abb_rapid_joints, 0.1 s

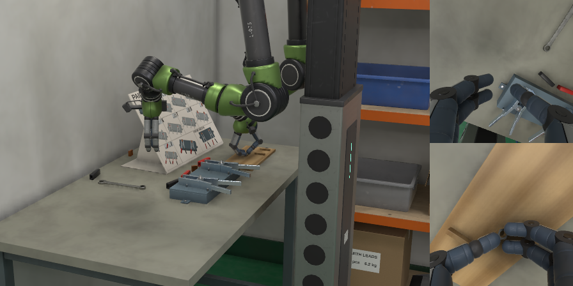R joints 21 -13 87 -39 -93 -62, 280 -381 818, -3 -4 -100, 70 71 -5, 3, tips 0 -10 129, 12 12 131, -12 7 130. L joints -2 -18 121 36 -84 118, 373 147 988, 0 0 -100, 40 -92 0, 22, tips 0 21 146, 12 -19 147, -12 -19 146. Torso joints 798. Base. Camera -557 1832 1549, 38 -88 -28, -92 -40 0
T_ROB_R: MoveAbsJ [21.4,-12.6,87.0,-39.1,-93.4,-62.2], vmax, fine, tool0;
T_ROB_R: g_MoveTo 2.6;
T_ROB_R: Set_thumb [0.0,-10.0,128.7];
T_ROB_R: Set_index [11.5,12.0,131.3];
T_ROB_R: Set_middle [-11.5,7.5,129.5];
T_ROB_L: MoveAbsJ [-1.8,-17.9,120.8,35.8,-84.3,117.5], vmax, fine, tool0;
T_ROB_L: g_MoveTo 22.3;
T_ROB_L: Set_thumb [0.0,20.5,145.6];
T_ROB_L: Set_index [11.5,-19.0,146.7];
T_ROB_L: Set_middle [-11.5,-18.7,146.4];
Set_torso [798.1];
Set_base [0.0,0.0,0.0];

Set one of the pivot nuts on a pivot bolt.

T_ROB_R: MoveAbsJ [21.4,-13.3,89.6,-39.2,-94.9,-63.4], vmax, fine, tool0;
T_ROB_R: g_MoveTo 0.1;
T_ROB_R: Set_thumb [0.0,-8.8,128.4];
T_ROB_R: Set_index [11.5,9.7,130.3];
T_ROB_R: Set_middle [-11.5,7.6,129.5];
T_ROB_L: Set_thumb [0.0,20.6,145.6];
T_ROB_L: Set_index [11.5,-19.0,146.0];
T_ROB_L: Set_middle [-11.5,-19.4,146.7];
